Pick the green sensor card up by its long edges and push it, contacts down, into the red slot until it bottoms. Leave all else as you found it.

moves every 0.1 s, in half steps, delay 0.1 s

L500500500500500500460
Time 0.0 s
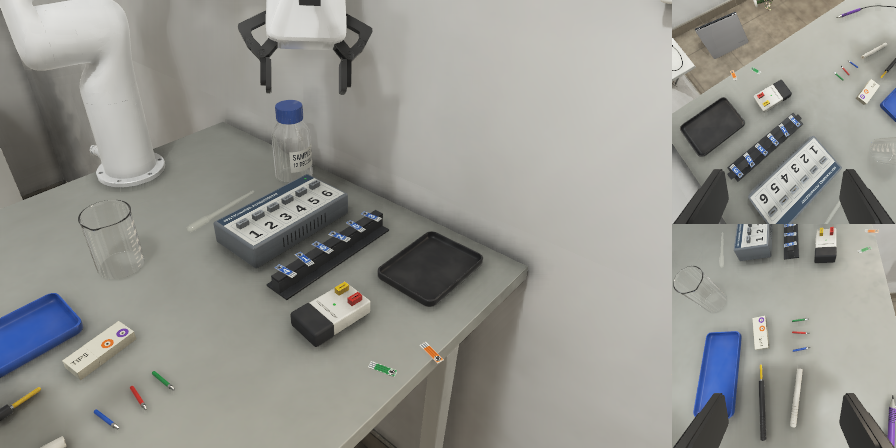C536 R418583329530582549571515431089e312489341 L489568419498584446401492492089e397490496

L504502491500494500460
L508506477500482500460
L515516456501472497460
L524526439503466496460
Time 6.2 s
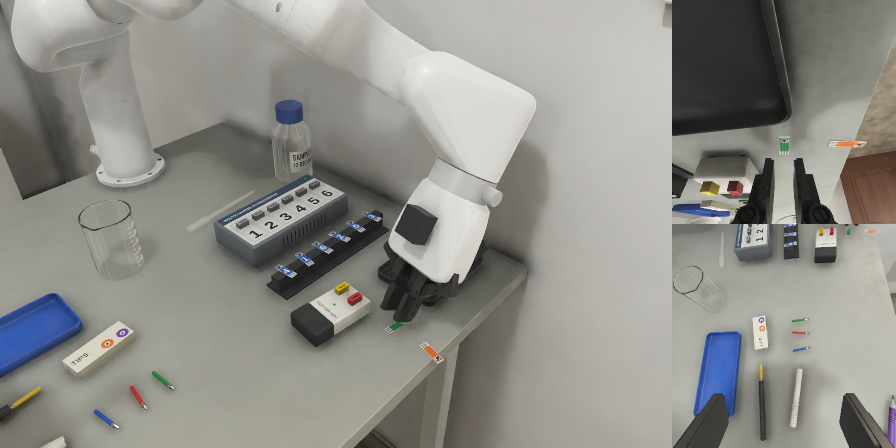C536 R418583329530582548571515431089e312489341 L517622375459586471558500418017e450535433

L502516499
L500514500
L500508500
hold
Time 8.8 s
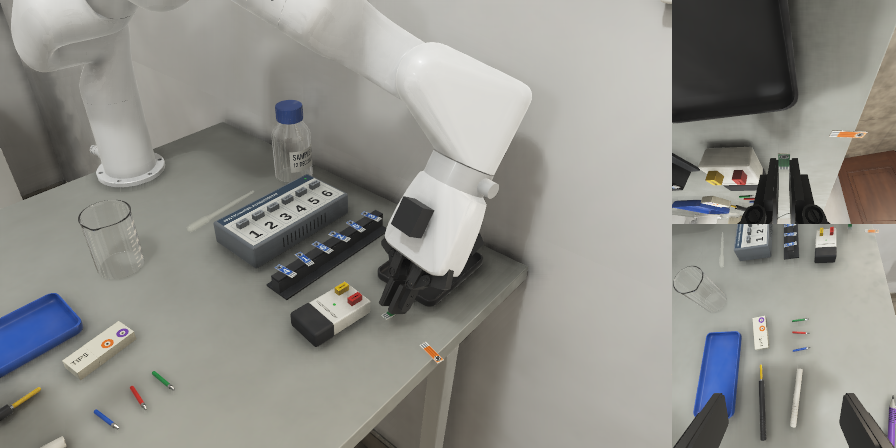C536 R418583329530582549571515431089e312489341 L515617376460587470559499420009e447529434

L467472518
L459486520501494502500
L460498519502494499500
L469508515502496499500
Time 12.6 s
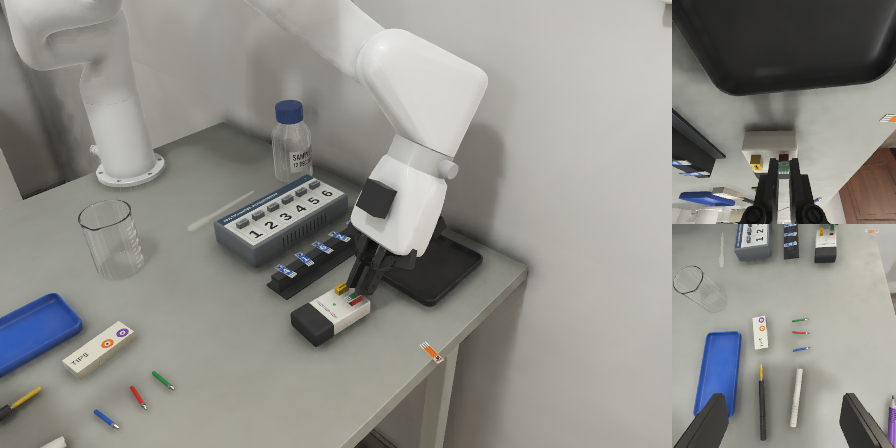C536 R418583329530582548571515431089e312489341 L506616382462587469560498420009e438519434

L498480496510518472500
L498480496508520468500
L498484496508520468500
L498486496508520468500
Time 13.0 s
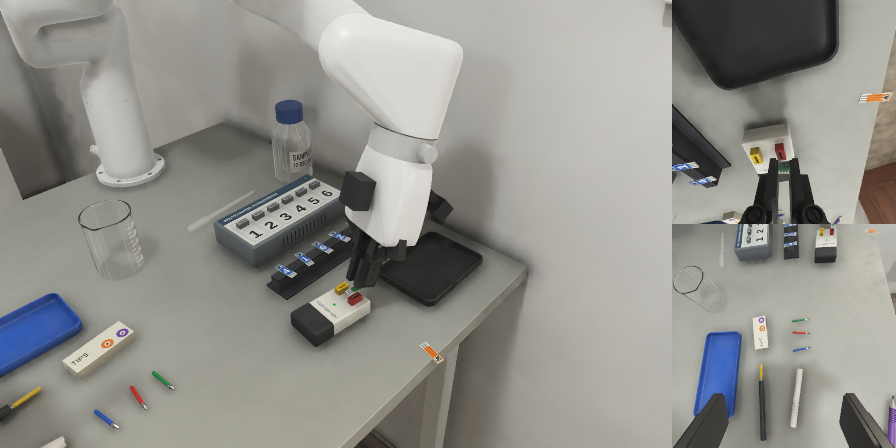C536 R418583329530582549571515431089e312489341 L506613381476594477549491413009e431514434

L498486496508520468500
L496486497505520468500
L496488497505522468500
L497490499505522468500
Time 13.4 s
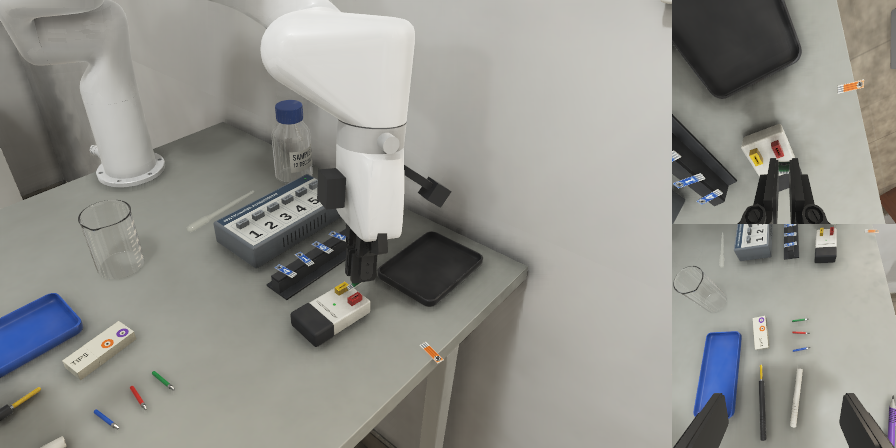C536 R418583329530582549571515431089e312489341 L505610381496599484532486406009e422509434

L495492498504522470500
L495492498503522471500e462484505
L496494497502522470500e464486506
L495494498502522470500
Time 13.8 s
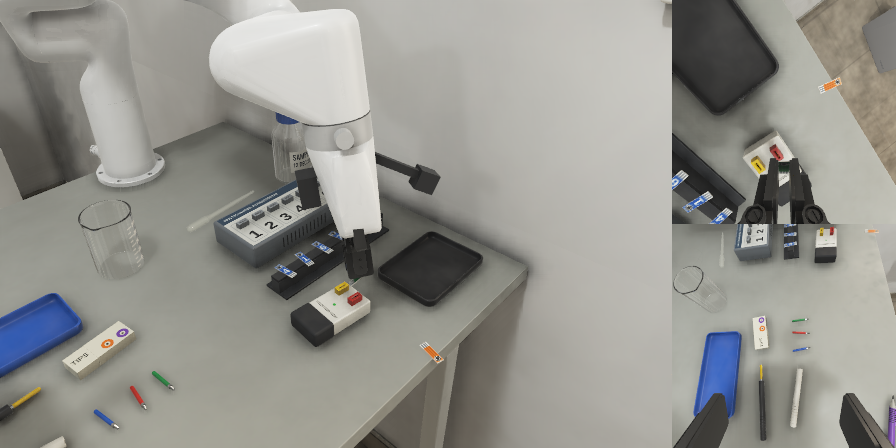C536 R418583329530582549571515431089e312489341 L504608380518597485510483402009e412504437

L496496502502524470500
L496496500501524472500
L496500500501524472500
L496500500499524473500
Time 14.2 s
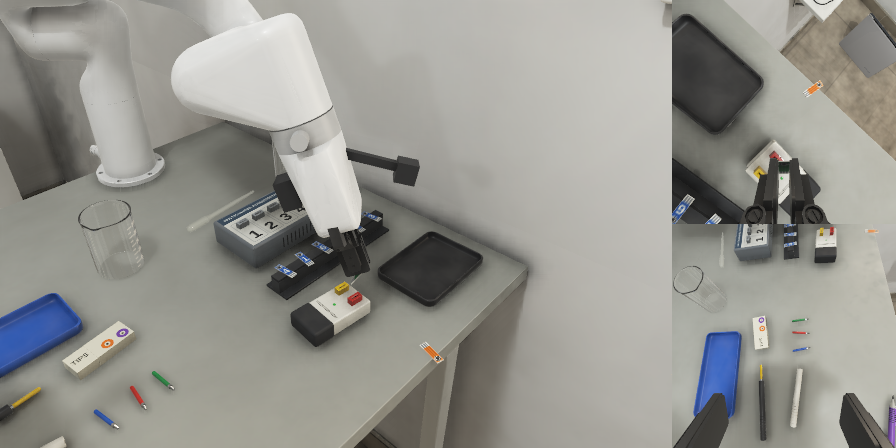C536 R418583329530582549571515431089e312489341 L503607380533593482491484402009e408502439

L494502501499526473500
L496502502498526471500
L496504502497526474500
L497504504497526474500
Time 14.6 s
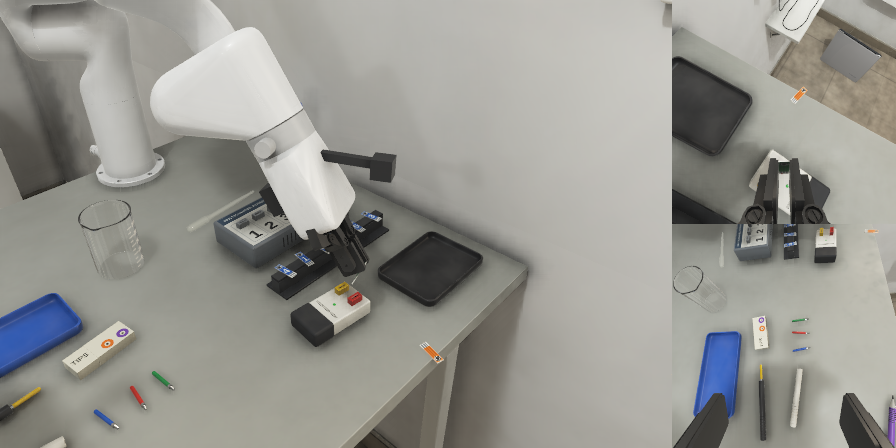C536 R418583329530582548571515431089e312489341 L502607381548583472466488407009e410500442

L497502504495526473500
L495506503496528475500
L496504502494528476500
L496506502492528477500
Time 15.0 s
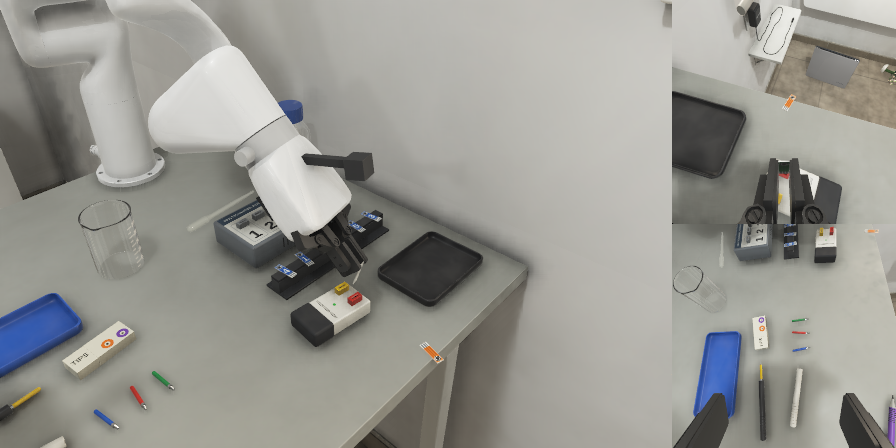C536 R418583329530582548571515431089e312489341 L502607381556573461449494414009e418499446

L497510504490530478500
L497512504489530479500
L498514505488530482500
L497514504491526487500
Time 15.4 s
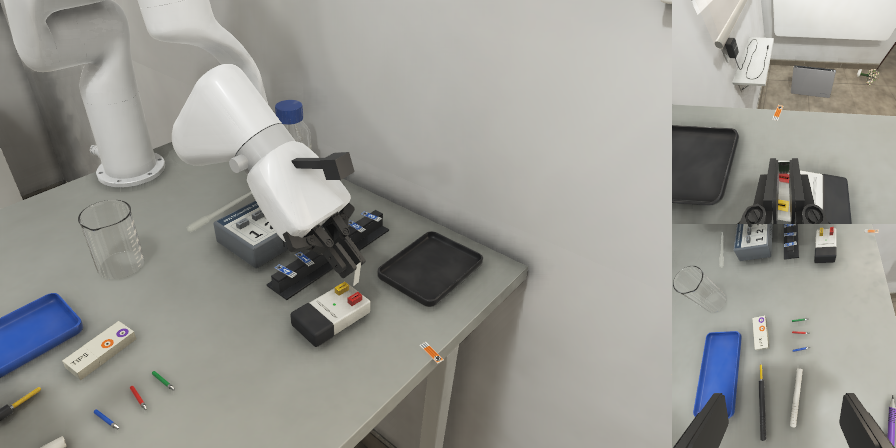C536 R418583329530582548571515431089e312489341 L501609382558561445432499427009e429503447

L500514504493520490500
L501510502
L501506502497504499500
hold
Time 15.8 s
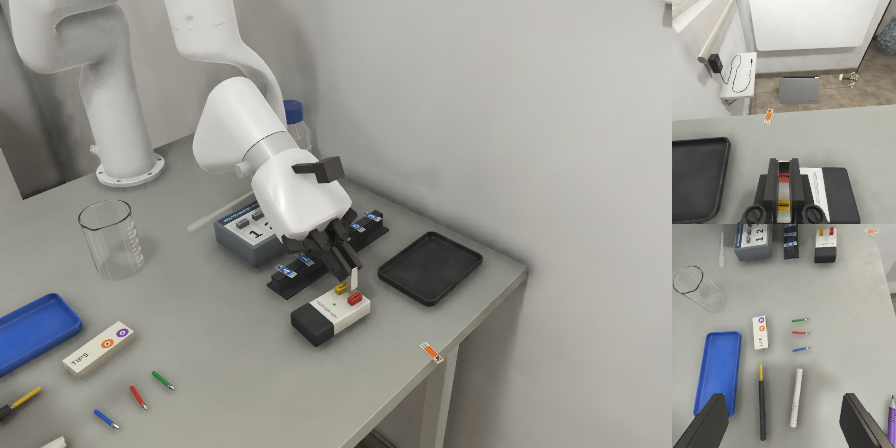C536 R418583329530582548571515431089e312489341 L501611383554554436423500436009e437508447

hold
hold
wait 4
L501508502
L502516504
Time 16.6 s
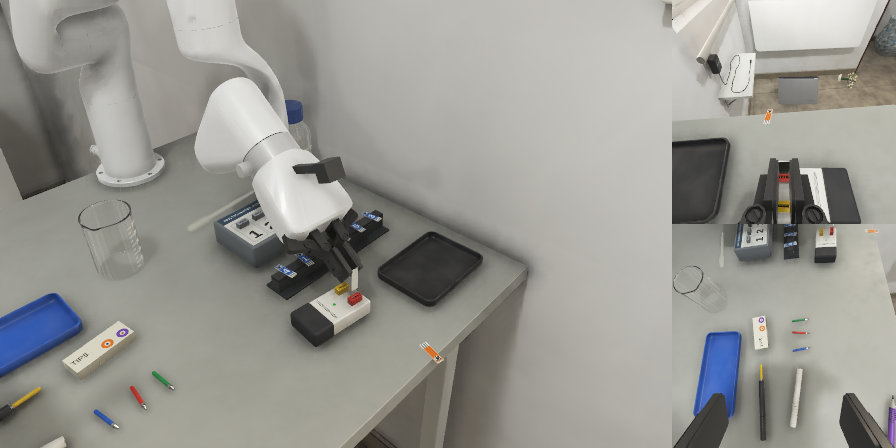C536 R418583329530582548571515431089e312489341 L501612383554554436423500436009e438509447

L502516504
L502508499
L502506499
L500508500
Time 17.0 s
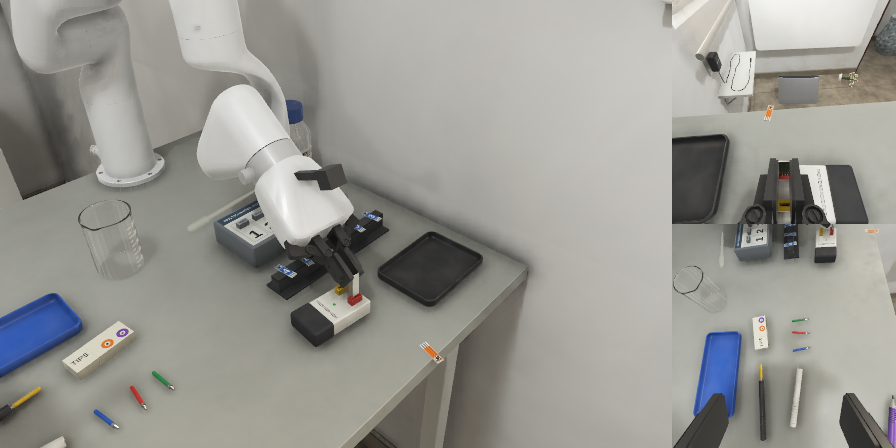C536 R418583329530582548571515431089e312489341 L501614383554554436423500436009e439510446

L500508500
L500510500
L498512501
L498516501
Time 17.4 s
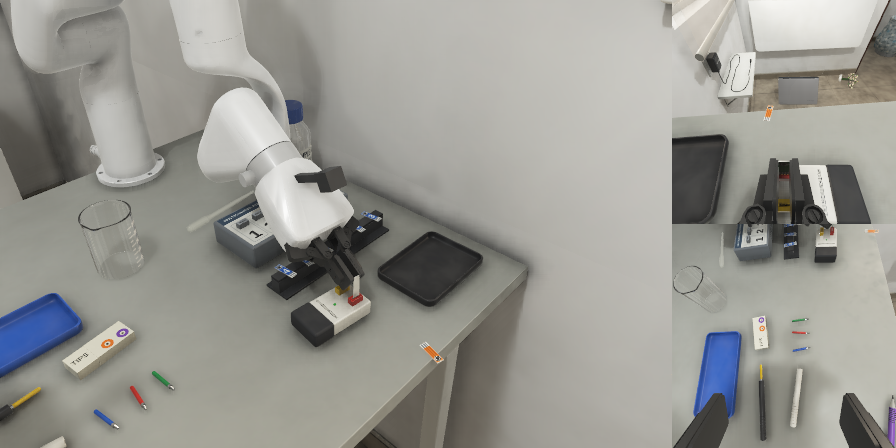C536 R418583329530582548571515431089e312489341 L501615383554553435423500436009e440512445

L498520501
L497522504
L497524504
hold
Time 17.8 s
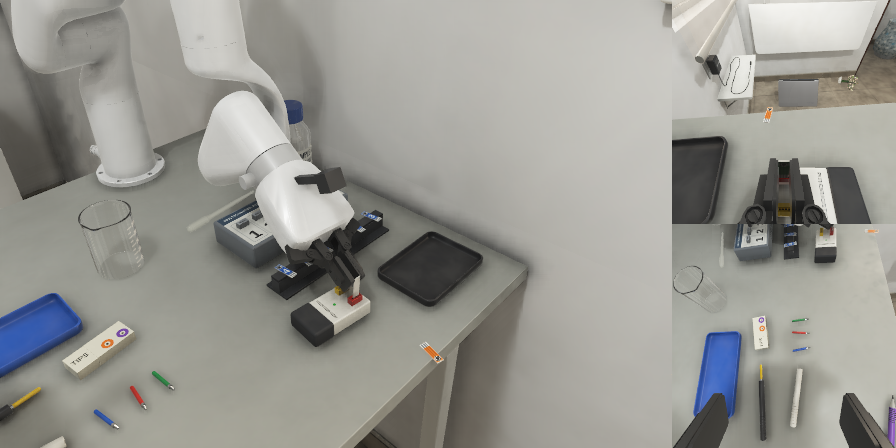C536 R418583329530582548571515431089e312489341 L502615382555552434423500436009e441513445

L497524506
L495524507
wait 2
L493522508
L492522511
L489520513
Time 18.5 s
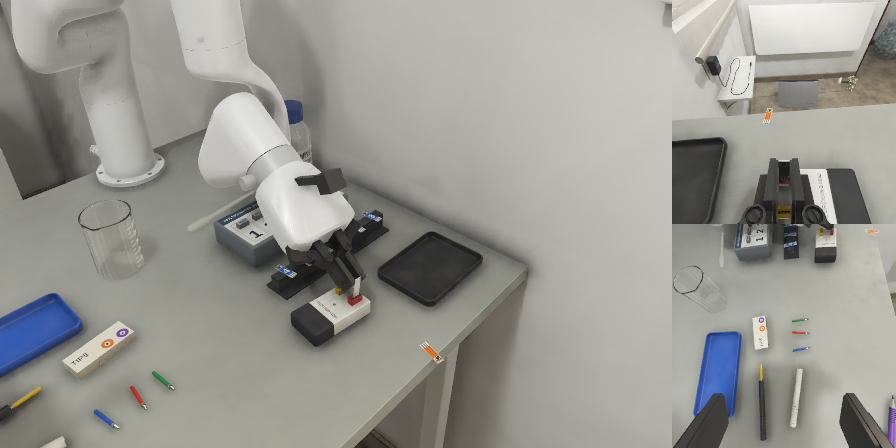C536 R418583329530582548571515431089e312489341 L502615382555552434423500436009e441513444

L489520513506500506500
L491518512
L493516508
L497512506
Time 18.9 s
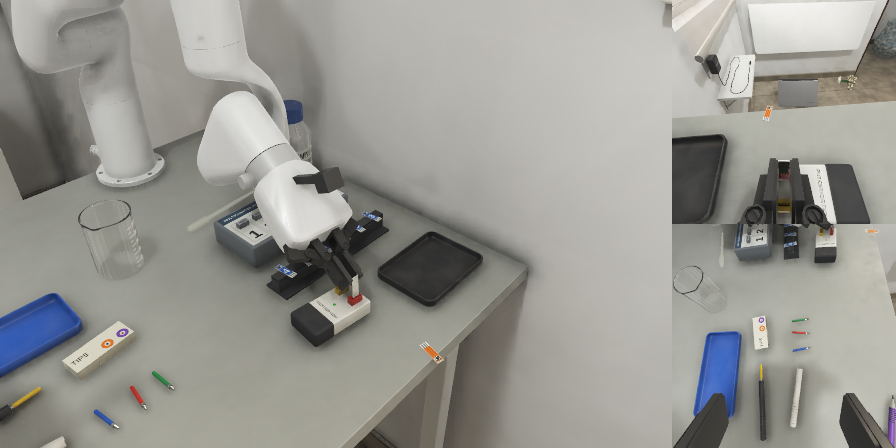C536 R418583329530582548571515431089e312489341 L501615383554552434423500436009e441512445

L497508504
L498504501
L498498501
L500494500
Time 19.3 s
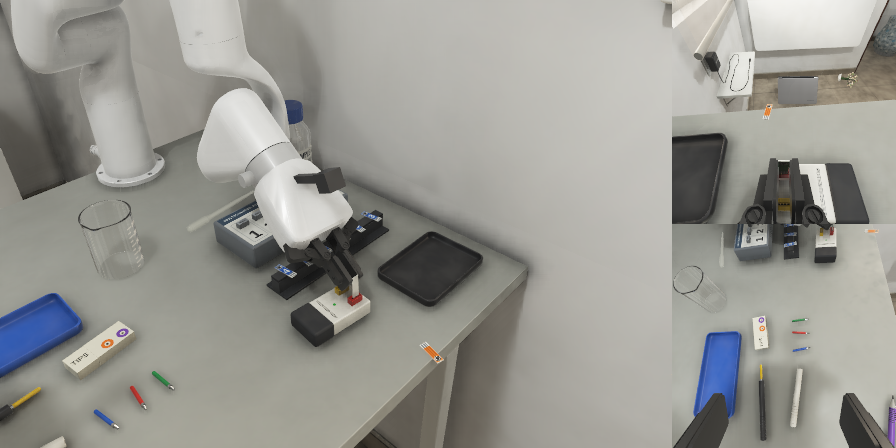C536 R418583329530582548571515431089e312489341 L501615383554554436423500436009e440511446

L502490499
L502490499
hold
hold
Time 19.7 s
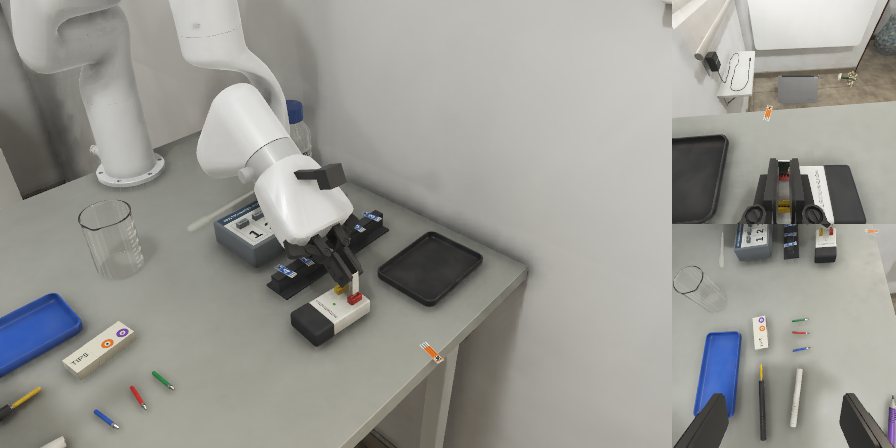C536 R418583329530582548571515431089e312489341 L501613383553555436423500436009e439510447

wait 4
L500502500498500501500
L498502501496500502500
L498504501
hold
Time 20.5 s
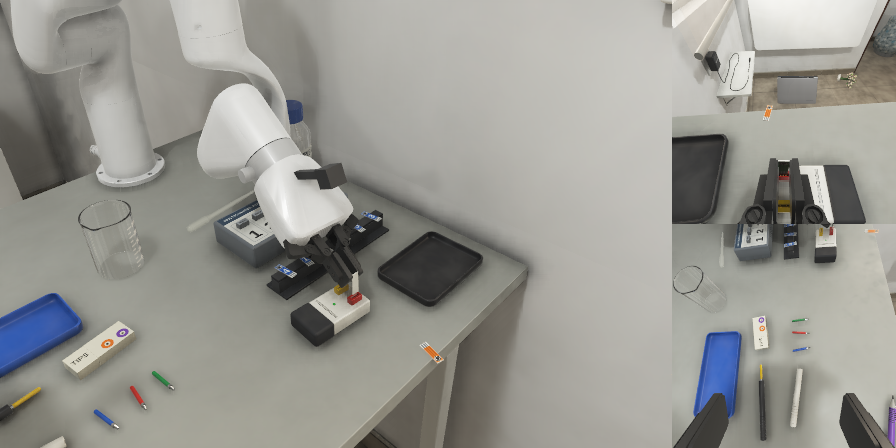C536 R418583329530582548571515431089e312489341 L501613383553554435423498436009e440510447

L499504498
L500504500
L500508500
L500508500
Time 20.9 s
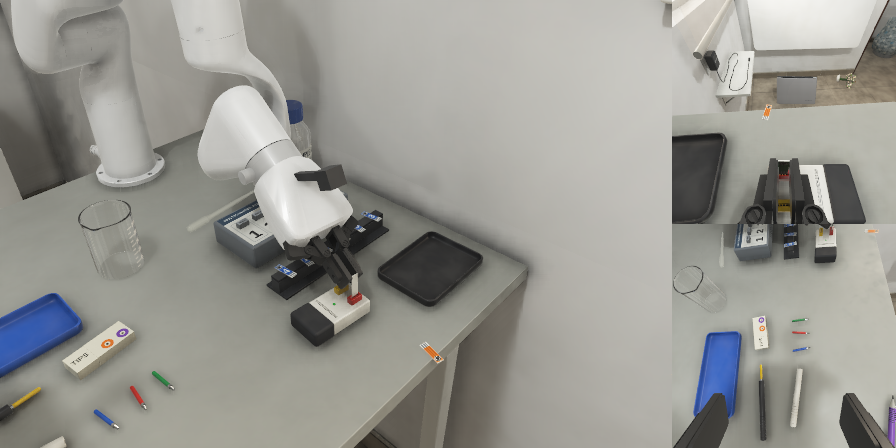C536 R418583329530582548571515431089e312489341 L501614383553554435423498436009e440511446

hold
hold
hold
L500504500
L500508500
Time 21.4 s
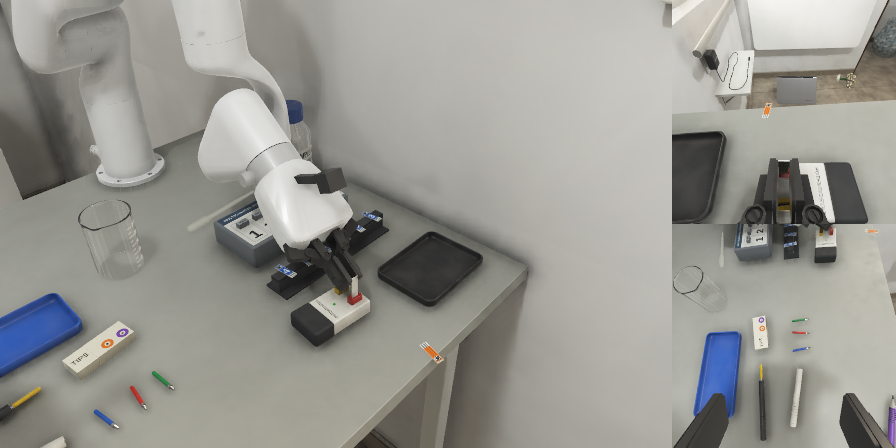C536 R418583329530582548571515431089e312489341 L501615383553554435423498436009e441512446

L500510500
L500512500
L500512500
L500512500
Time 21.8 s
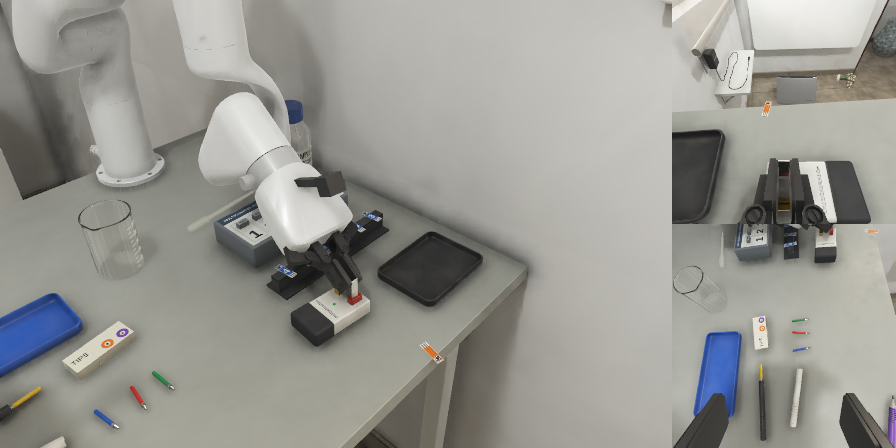C536 R418583329530582548571515431089e312489341 L501617383553553434423498436009e442513445

L500512500
L498514501
hold
L497514499
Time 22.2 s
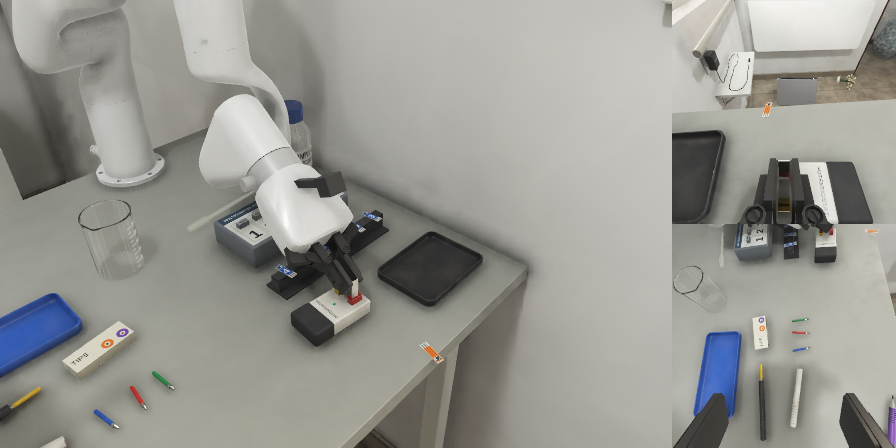C536 R418583329530582548571515431089e312489341 L501617383554553434423498436009e442514445

hold
hold
L496516502
hold
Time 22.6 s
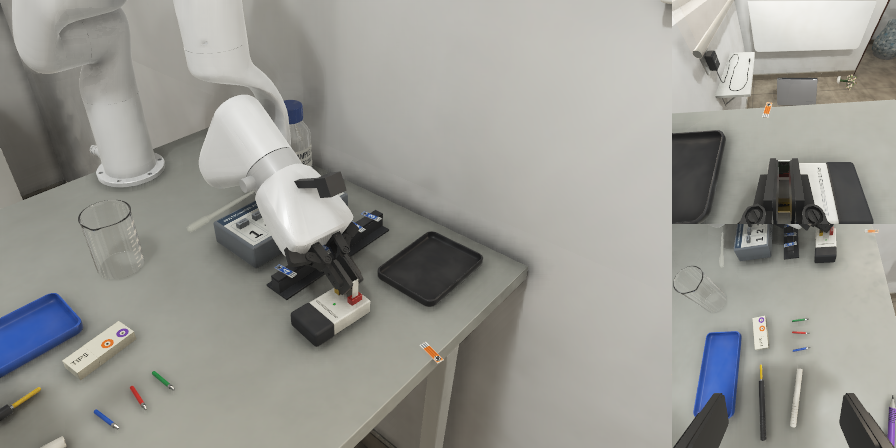C536 R418583329530582548571515431089e312489341 L501617383554553434423498436009e442514445

L496518505
L496520505
hold
hold
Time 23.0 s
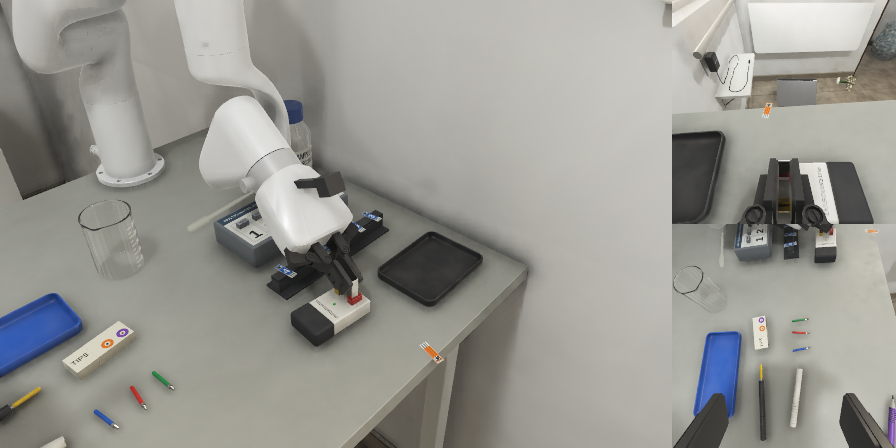C536 R418583329530582548571515431089e312489341 L501617383554552434423498436009e442514444

L498510501502500504511
L500502500500500500500
L500500500
L500494500500500500519
L497480504
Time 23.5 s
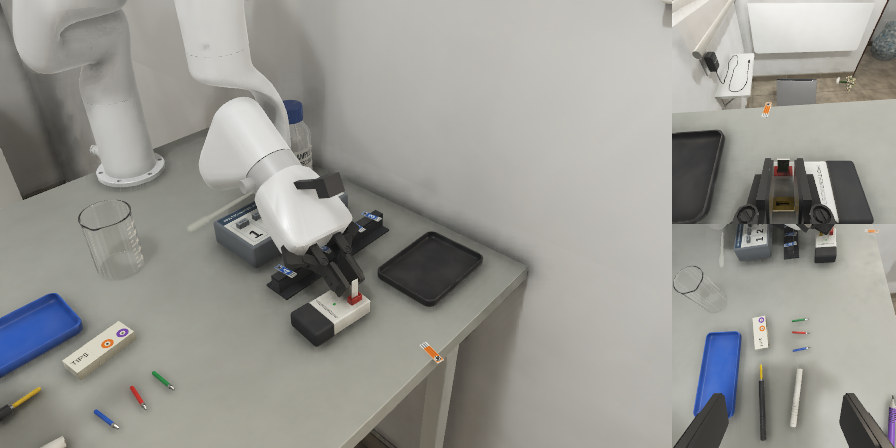C536 R418583329530582548571515431089e312489341 L501616383554551433423498436025e442514445

L491468512501500502525
L485446519
L481434524502500499537
L481430524
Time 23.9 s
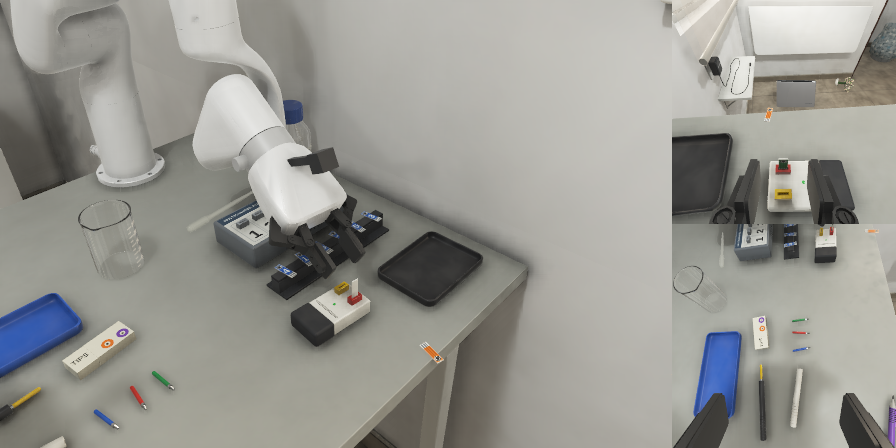C536 R418583329530582549571515431089e312489341 L499608386554552434423498436045e438508449

L482440521
L490464515
hold
hold
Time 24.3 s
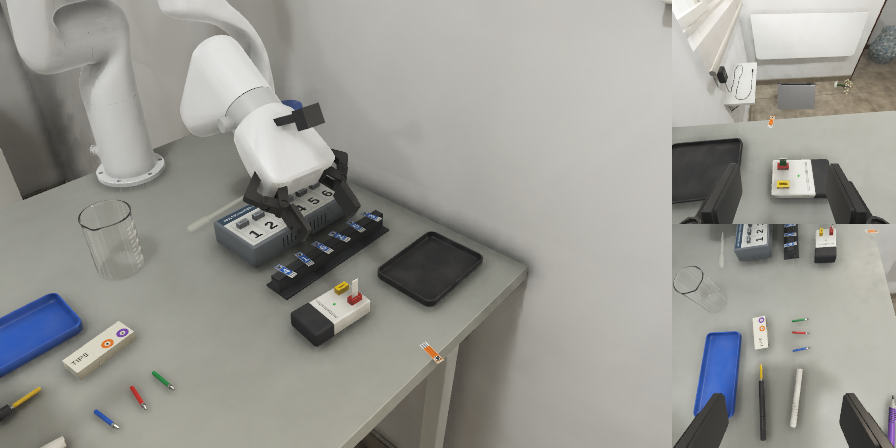C536 R418583329530582549571515431089e312489341 L495598390554552434423499436070e428498458

L502498499
hold
hold
hold
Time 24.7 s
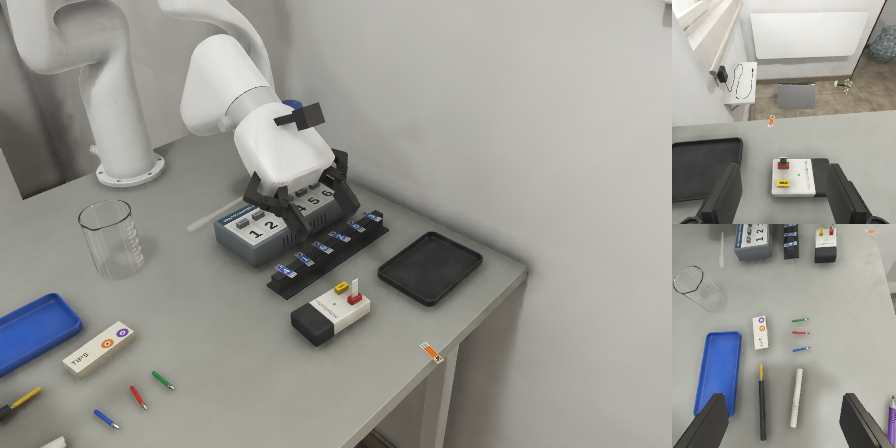C536 R418583329530582548571515431089e312489341 L496598390554552434423499436070e428498458

hold
hold
hold
hold
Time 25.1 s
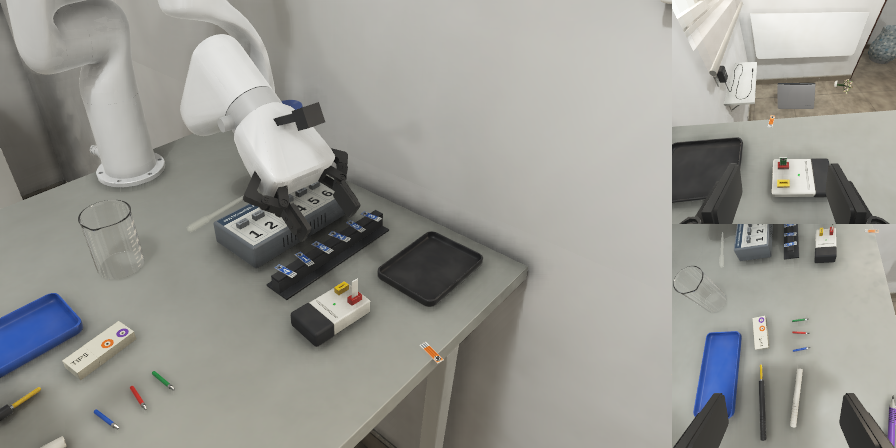C536 R418583329530582548571515431089e312489341 L496598390554552434423499436070e428498458

done
